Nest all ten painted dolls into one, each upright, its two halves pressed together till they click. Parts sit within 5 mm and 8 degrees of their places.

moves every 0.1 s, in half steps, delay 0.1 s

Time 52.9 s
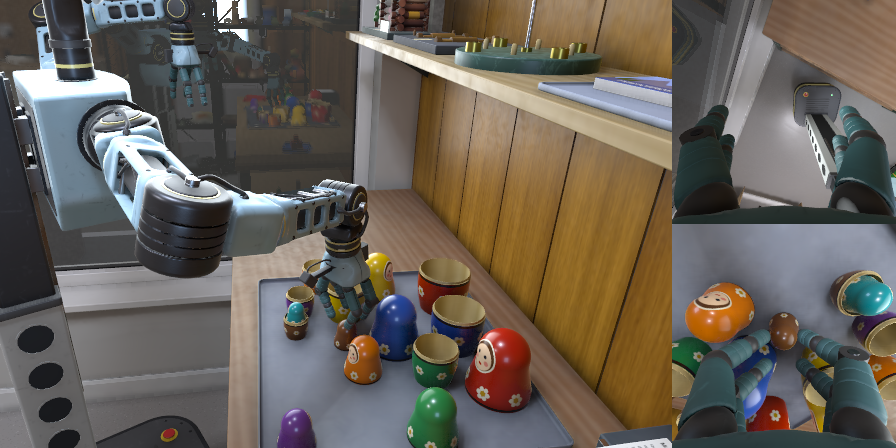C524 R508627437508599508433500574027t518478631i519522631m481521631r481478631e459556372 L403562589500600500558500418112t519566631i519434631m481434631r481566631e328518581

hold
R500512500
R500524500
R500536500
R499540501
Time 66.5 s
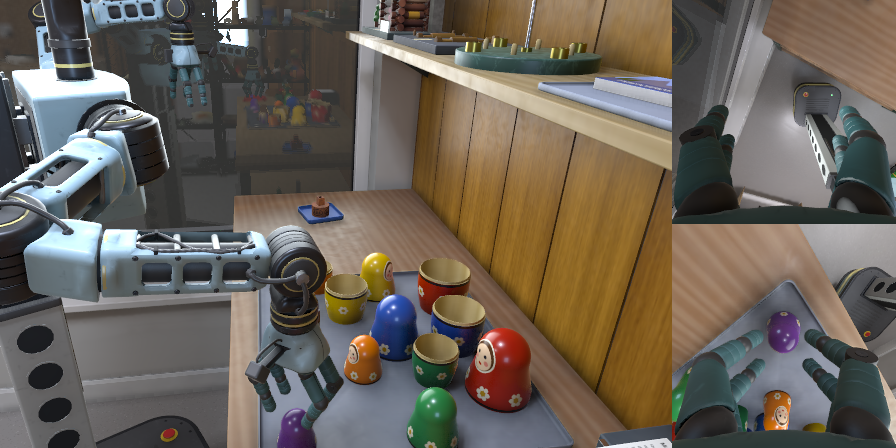C524 R489625379500600500412500548042t519471631i519529631m481529631r481470631e415559364 L403562588500600500558500418112t519566631i519434631m481434631r481566631e328518581

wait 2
R500514500
R500530500
R500544500
R499550501e506510500
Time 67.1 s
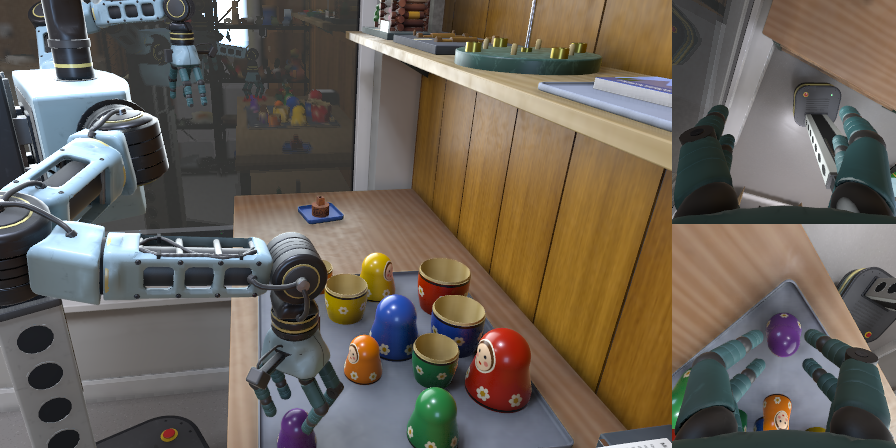C524 R489628379500600500412500548042t519471631i519529631m481529631r481470631e415559364 L403562589500600500558500418112t519566631i519434631m481434631r481566631e328518581

R497542500e507512501
R499528499
hold
R499504501
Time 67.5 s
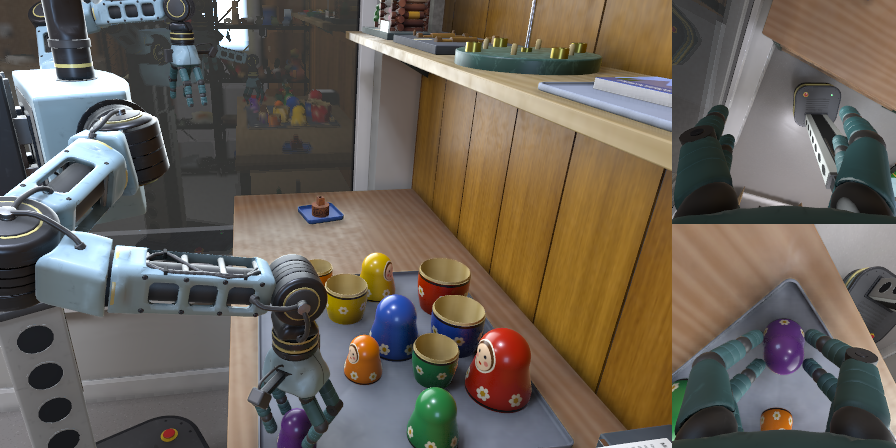C524 R489635379500600500412500548042t519471631i519529631m481529631r481470631e417560364 L403562588500600500558500418112t519566631i519434631m481434631r481566631e328518581

hold
hold
R499500499
Rt500505500i500494500m500495500r500506500
Rt500511500i500488500m500489500r500512500
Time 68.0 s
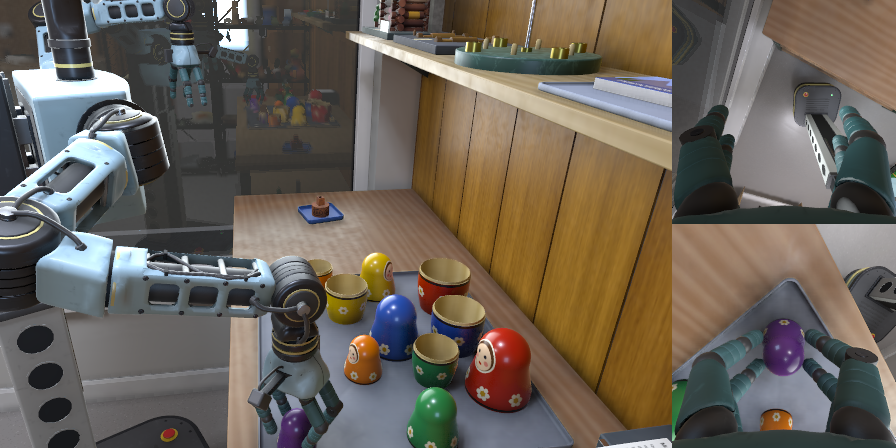C524 R489635379500600500412500548041t519471631i519529631m481529631r481470631e417560364 L403562589500600500558500418112t519566631i519434631m481434631r481566631e328518581

Rt500511500m500489500r500512500
Rt500503499i500495499m500495499r500505499
Rt500506497i500489496m500489496r500511496
Rt500510496i500482493m500482493r500517493
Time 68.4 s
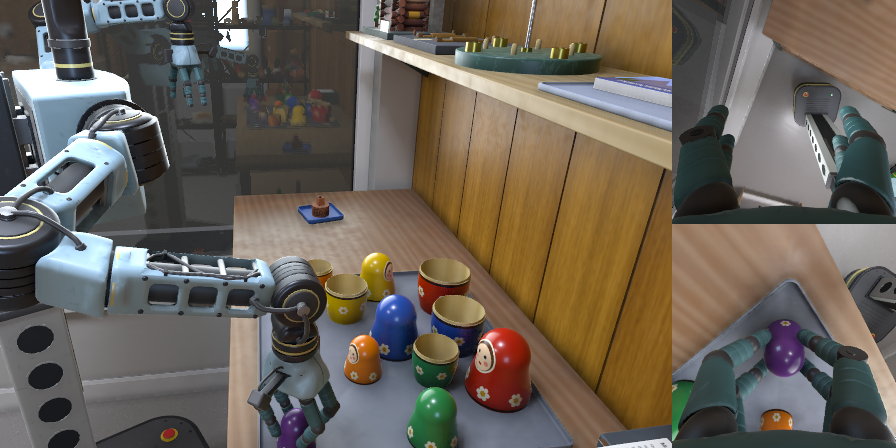C524 R489635379500600500412500548025t519479631i519521631m481522631r481478631e417560364 L403562589500600500558500418112t519566631i519434631m481434631r481566631e328518581

R499498501t500511496r500518493
R498488511t500510497
R498476523
R496466545
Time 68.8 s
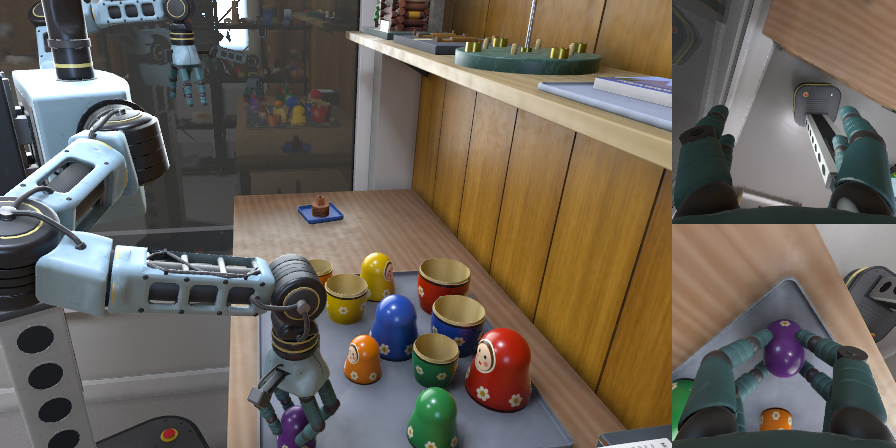C524 R489634381500600500412500548021t519481630i519519630m481520630r481480630e416560364 L403562588500600500558500418112t519566631i519434631m481434631r481566631e328518581

R495458567e507498498
R495454588e518498498
R495452602e534502499
R492452611e545500498
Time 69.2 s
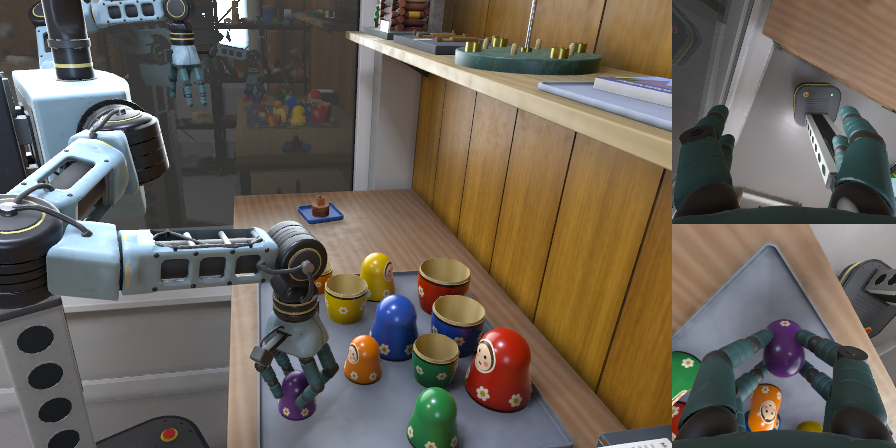C524 R488627392500600500412500548021t519481630i519519630m481520630r481480630e418560363 L403562588500600500558500418112t519566631i519434631m481434631r481566631e328518581

R493452613e559500501
R491456615e572502505
R493458616e584498507
R493460619e597498514
